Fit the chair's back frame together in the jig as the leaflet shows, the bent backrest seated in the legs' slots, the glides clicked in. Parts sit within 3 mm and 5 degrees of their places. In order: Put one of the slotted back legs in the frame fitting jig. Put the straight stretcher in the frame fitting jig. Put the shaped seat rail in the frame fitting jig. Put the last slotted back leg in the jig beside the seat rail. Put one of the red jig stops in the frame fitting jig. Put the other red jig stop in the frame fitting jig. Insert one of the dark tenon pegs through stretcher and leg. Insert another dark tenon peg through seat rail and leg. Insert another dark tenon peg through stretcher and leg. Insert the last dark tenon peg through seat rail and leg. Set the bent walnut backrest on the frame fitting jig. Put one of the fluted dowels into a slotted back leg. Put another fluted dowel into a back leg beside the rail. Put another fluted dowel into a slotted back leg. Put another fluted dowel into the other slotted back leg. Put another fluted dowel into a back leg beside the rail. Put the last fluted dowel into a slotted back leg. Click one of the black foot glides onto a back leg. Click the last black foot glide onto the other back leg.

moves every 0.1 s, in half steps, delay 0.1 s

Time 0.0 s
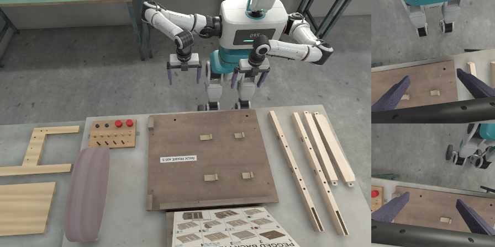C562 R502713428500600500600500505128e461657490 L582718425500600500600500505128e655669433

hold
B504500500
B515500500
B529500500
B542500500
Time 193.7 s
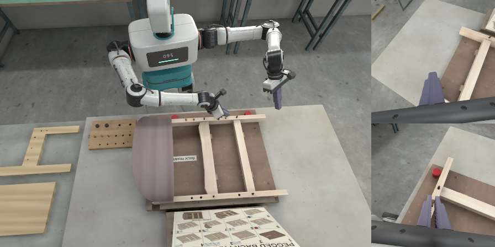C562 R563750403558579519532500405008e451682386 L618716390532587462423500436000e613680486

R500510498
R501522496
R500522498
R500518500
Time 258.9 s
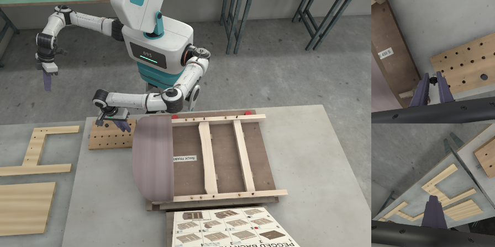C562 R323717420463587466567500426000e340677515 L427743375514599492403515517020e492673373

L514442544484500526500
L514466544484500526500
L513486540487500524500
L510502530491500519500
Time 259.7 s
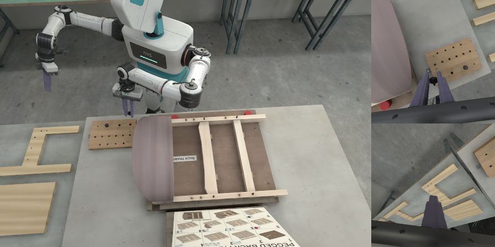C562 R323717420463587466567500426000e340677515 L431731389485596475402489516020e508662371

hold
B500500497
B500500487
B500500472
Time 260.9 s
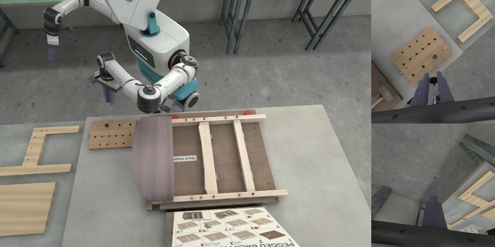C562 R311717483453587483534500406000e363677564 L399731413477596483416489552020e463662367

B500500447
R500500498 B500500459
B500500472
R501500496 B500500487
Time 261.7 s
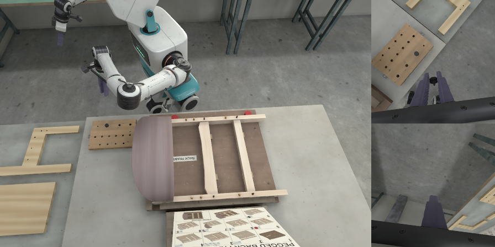C562 R316718506452587490521500402000e377677580 L394731425476596487423489563020e450663371

B446500500
B443500500
B445500499
R498500500 B452500499
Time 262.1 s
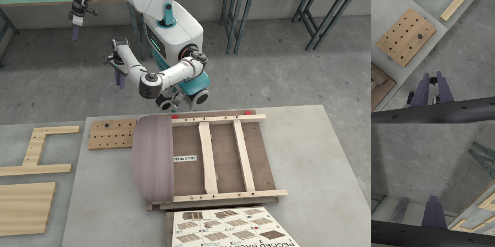C562 R337717519451587489521500402000e396677592 L414731438475596486424489564020e469663382

B462500500
B475500500
B490500501
L496502499 B501500508
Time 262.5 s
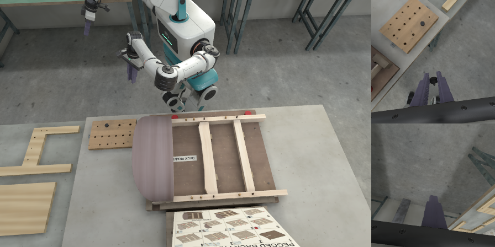C562 R349717528451586489521500402000e411677601 L427731447474596486424489564020e483662392

B506500520
B507500534
R503500496 L502500498 B508500547
R501500496 B509501558
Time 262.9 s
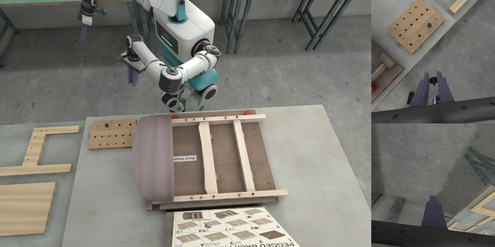C562 R346717514452587486528500404000e404677595 L429731439476596484419489558020e489663390

B511501565
L502500498 B512501570
B512501572
L500500500500498500500 B511501571
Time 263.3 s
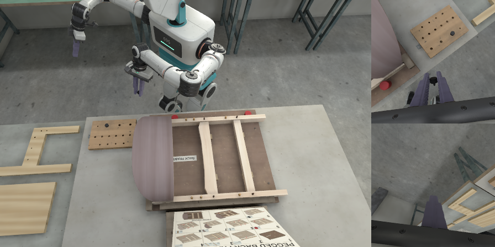C562 R344717472457587475550500413000e380677561 L442731418480596479408489537020e514663384

B511501567
L500500500 B510500560
B508500550
B506500538
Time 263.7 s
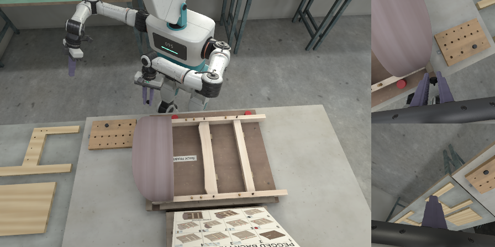C562 R348717442462587469564500423000e370677539 L455731406484596476403489521020e529663384

B504500524
R500500502 L498500502 B502500510
R497500504
hold
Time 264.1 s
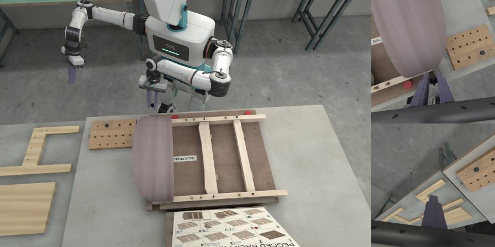C562 R351717432463587466568500427000e366677527 L459731402485596475402489515020e536663385

L500498500500502500500
hold
L500500500
hold
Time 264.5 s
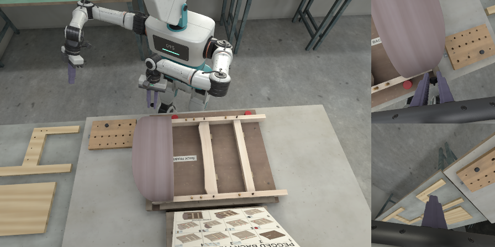C562 R351717432463587466568500427000e367677527 L459731402485596476402489516020e536663385

hold
L509492477500498502500
L518484452500496502500
L536478428497490504500
L552476412497486506500
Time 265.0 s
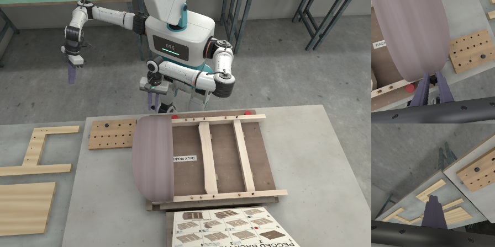C562 R351717432464587466568500427000e366677527 L462729395484596475402487513020e541663384

L569478408495484509500
L579482410495480509500
L586486415495478509500
L590488417495478509500e602516522
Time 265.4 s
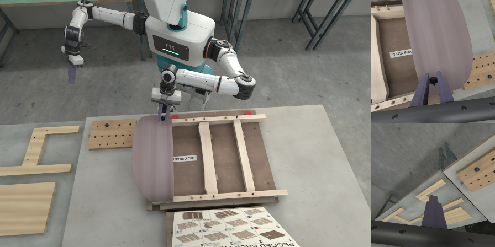C562 R351717432464587466568500427000e367677527 L480724373481593469402480498020e567667384

L593490422494476511500e599518529
L593492424494476511500e592522534
L597496426495476509500
L597496426492474511500
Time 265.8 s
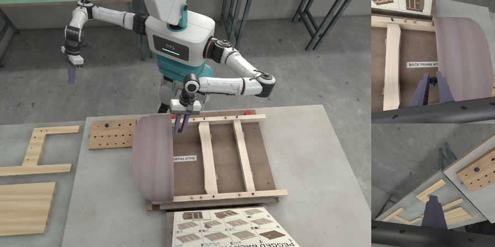C562 R351717432464587466568500427000e366677527 L498722358479591463405472484020e584670389

L598498428492474511500
L600500429494474511500
L602500431494474511500
L604502433494474511500
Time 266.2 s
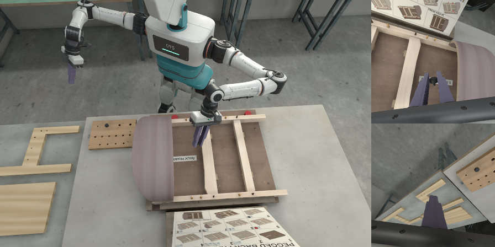C562 R351717432464587466568500427000e366677527 L520722342479587455413463468020e600678399

L603504435492474513500
L603506437492474513500
L605506437494474511500
L607508438494472511500
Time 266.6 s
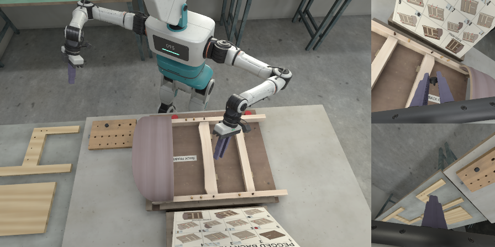C562 R351717432464587466568500427000e366677527 L546723326481582447427452452020e612684412

L607512439492472513500
L607514441492472513500
L608514444492474513500
L608516446494474513500
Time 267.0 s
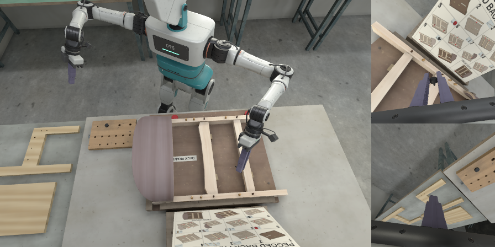C562 R351717432464587466568500427000e366677527 L566726314484578440441444442020e616686417

L610520448494472513500
L611522450492472511500
L611526454492472511500
L611530456494472513500
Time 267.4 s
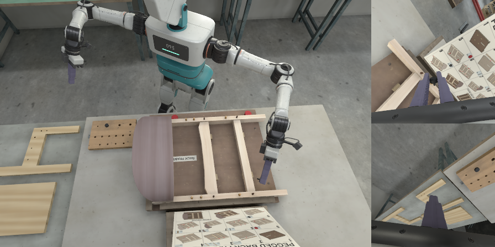C562 R351717432464587466568500427000e366677527 L591730303489574434460436435020e618687420

L610536460494472513500
L608542464492472511500
L607548470494472511500
L604556477494474513500
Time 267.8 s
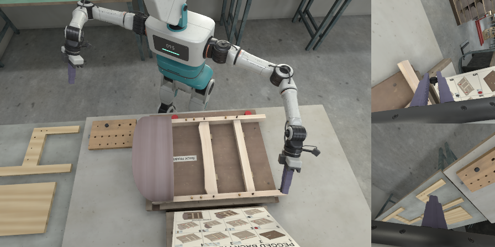C562 R351717432464587466568500427000e366677527 L618740294497570429484429431020e616688417

L596570489494476511500
L587580501495478509500e486508480
L566586519497482508500e493510489
L546584530497488506500e500514498
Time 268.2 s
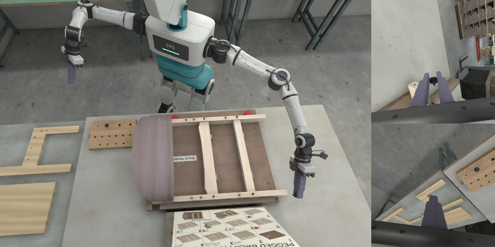C562 R351717432463587466568500427000e366676527 L637757294503567426501426433020e613690413

L528568530500494502500e502510502
L515544520500496500500
L505520511
L499508504
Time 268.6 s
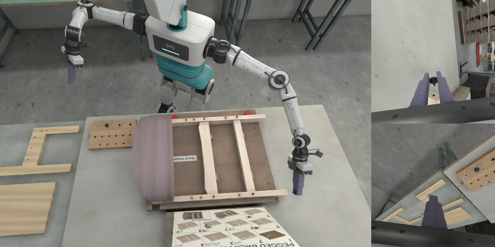C562 R351717432463587466568500427000e366677527 L641767299505567426504426433020e613692413

hold
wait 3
L498500500
L496500499
hold
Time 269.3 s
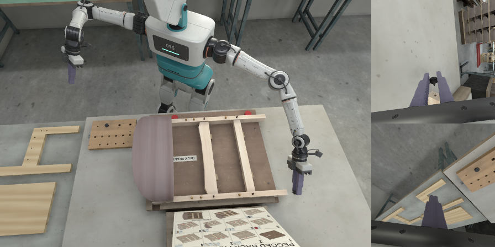C562 R351717432463587466568500427000e366677527 L641767299505567426504426433020e613692413

hold
hold
L488500498500500502500
L474502499
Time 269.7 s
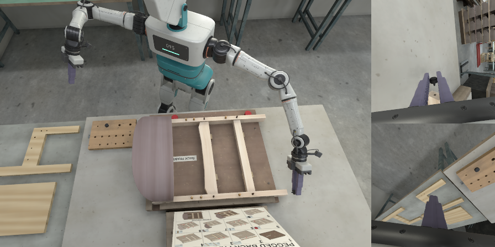C562 R351717432463587466568500427000e366677527 L640767299505567426504426433020e613692413

L470504498
L470502500
L474500499
L478500497
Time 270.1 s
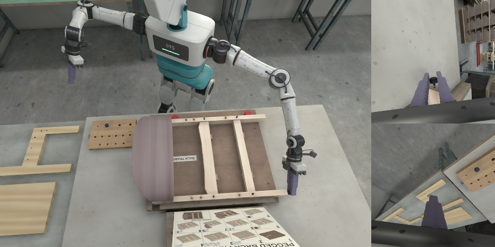C562 R351717432463587466568500427000e366677527 L634768298505567426504426433020e614691414

L478502495
L473500494
L473498492
L471498490
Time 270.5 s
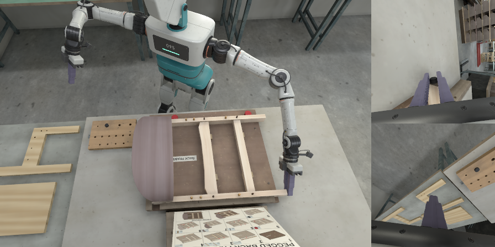C562 R351717432463587466568500427000e366677527 L631768298506567426504426433020e615691415

L471498490
R498502500 L469498488
hold
L467498488
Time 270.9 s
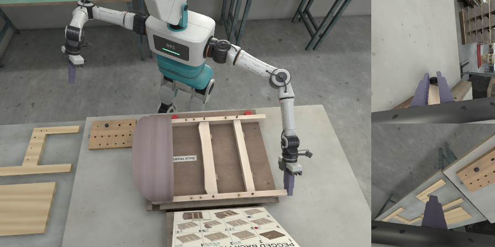C562 R351717432463587466568500427000e367677527 L631768298507567426504426433020e615690415

R498502500 L467498488
L467498488
hold
L462498485
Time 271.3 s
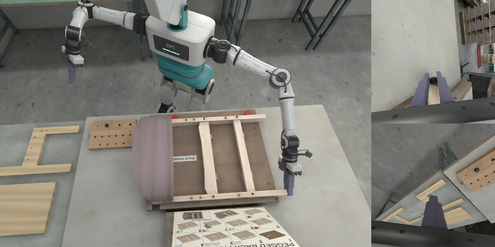C562 R351717432463587466568500427000e367677527 L631768298507567426504426433020e615690415

R499502496 L458498484
L452498482
L448498481
hold
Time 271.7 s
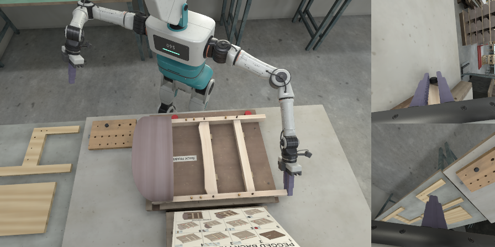C562 R352717432463587466568500427000e366677527 L631768298509567427505426433020e614690415

R496504499 L448498479
hold
hold
L464498485497506506500
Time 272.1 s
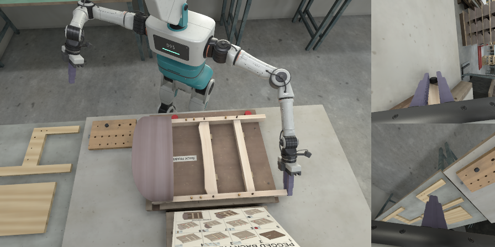C562 R351717432463587466568500427000e367677527 L630768298509568427505426432020e614690415

L477498491499504504500
R499502496 L489500494500502502500
L496500497500500500516
L496500497
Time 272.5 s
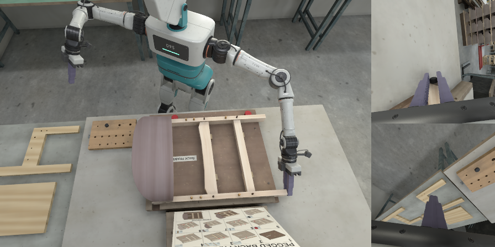C562 R351717432463587466568500427000e367677527 L630768298509568427504427432020e614690415

R500500498 L498500498
L500500500
R500500498 L506498503
L520482503498500500500
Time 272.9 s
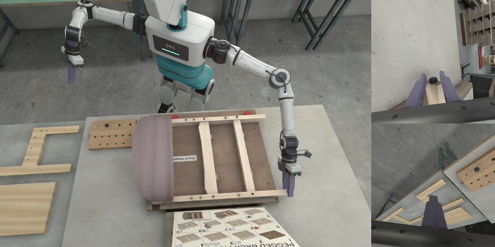C562 R351717432463587466568500427000e366677527 L631768298509568427504427432036e615690415

R500500500 L533460506494504499500
R499500504 L513420512482512496500
L479382519471520490500
L448368527470526486500e539502600
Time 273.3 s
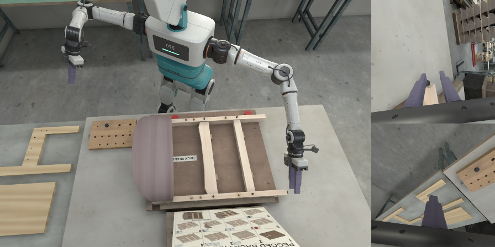C562 R351717432463587466568500427000e366677527 L634755300506561421499421439036e618689421

L425372532474532484500e530508593
R500500498 L403386534478536481500e520508577
L388400538483538480500e512506560
L376414540485540480500e507506541
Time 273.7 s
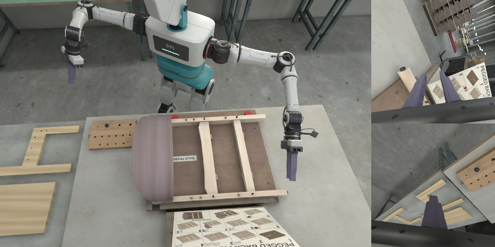C562 R351717432463587466568500427000e366677527 L617729308493545411475413458036e625690441

L367426541487540478500e504500529
L362438540491540479500e502498514
L357446542493542479500e500504502
L355452541491542479500
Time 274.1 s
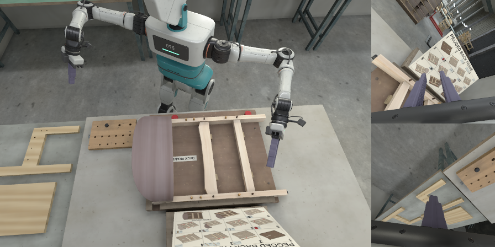C562 R351717432463587466568500427000e366677527 L585711318471540413448417479036e626691448

L353460543491542477500
L351468543493542477500
L351474543493542479500e492498455
L351480543493540479500e488500442
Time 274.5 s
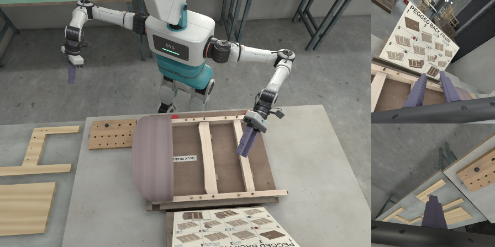C562 R351717432463587466568500427000e366677527 L553703327453541422432427503036e625689442

L353482545493540479500
L353486545493540479500
L353494545493542479500
L353498545492542481500
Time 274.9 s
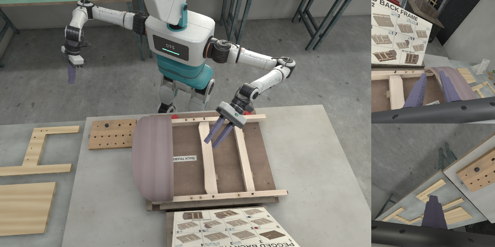C562 R351717432463587466568500427000e366677527 L520700337438546436425440529036e620687425

L355502545492540481500
L357508546492540481500
L357512546492540483500
L357516546492538483500e409480409
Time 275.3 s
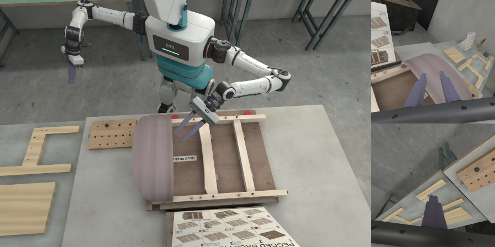C562 R351717432463587466568500427000e366677527 L493702346430552452429452552036e610685409

L359520546492538483500e398478416
L361524546490538483500e391484425
L362532548490538485500e385488436
L364538549490538485500e380488448
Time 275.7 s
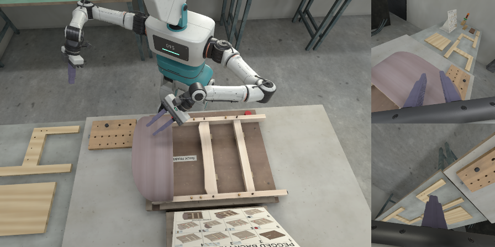C562 R351717432463587466568500427000e366677527 L461706356426560469442465573036e588681390

L365542547490536487500
L367546547490534487500
L371554547490534487500
L375560548489532489500
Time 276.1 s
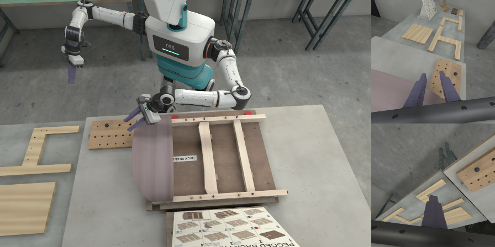C562 R351717432463587466568500427000e366677527 L428718369427568487464478591036e552681380

L381568549487530490500
L387574550487528490500e377520518
L390582552487526492500
L400592553486522496500
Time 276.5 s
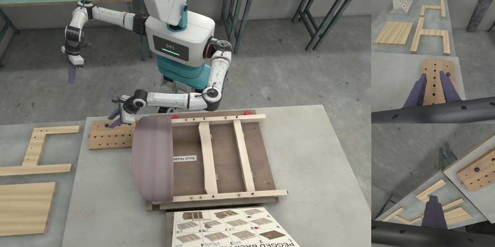C562 R351717432463587466568500427000e366677527 L406732379431572496481488597036e531684382

L414602553486516498500
L433606552488510502500
L449602550489506505500
L469580538493502505500
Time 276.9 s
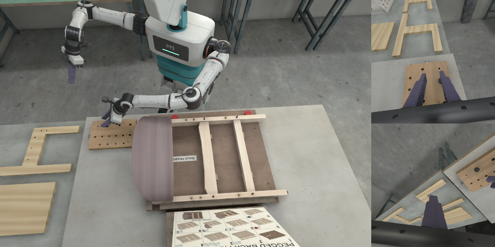C562 R351717432463587466568500427000e366677527 L388754391432573498493497600036e511694390

L484552526495500505500
L494526511
hold
hold
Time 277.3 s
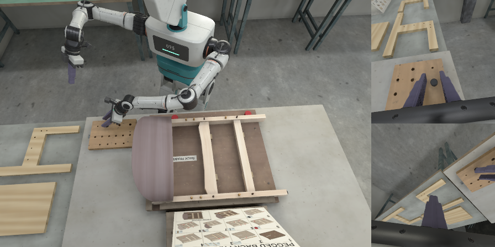C562 R351717432463587466568500427000e366677527 L385763396429571496494500600036e506701394

hold
hold
hold
L502500498
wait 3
L498514500
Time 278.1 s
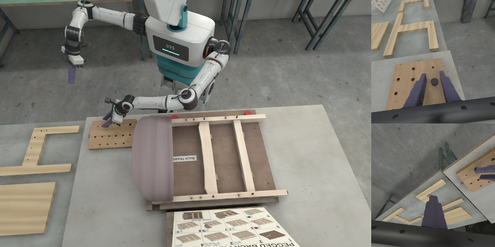C562 R351717432463587466568500427000e367677527 L385763396429571496494500600036e507701393

L498528500
L498532500
L500526500
L502516500
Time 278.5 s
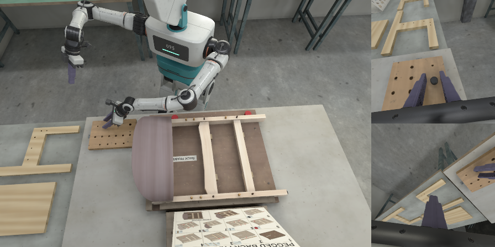C562 R351717432463587466568500427000e366677527 L385768396429571496494500600036e506704394

hold
hold
L500500500500502500464
hold
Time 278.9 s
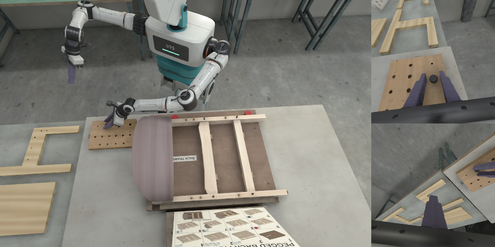C562 R351717432463587466568500427000e367677527 L385770396429571496494500600036e506705395

hold
hold
hold
hold
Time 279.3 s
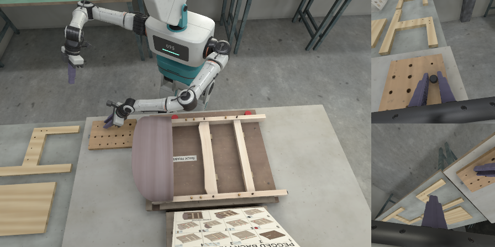C562 R351717432463587466568500427000e366677527 L385770396429571496495500600021e506705395

hold
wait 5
L500478502
L500454500500498500500
L506430499502498500500
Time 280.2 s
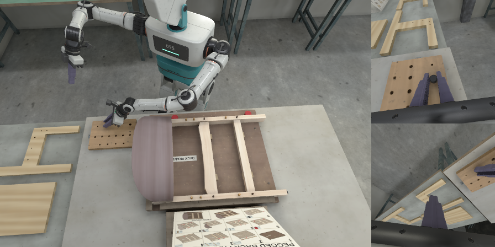C562 R351717432464587466568500427000e367677527 L385767396429571496494500600020e506704394

L516414500504498501500
L533406496510494501500e538446471
L549408494516490504500e557452465
L565418495520488505500e571460463
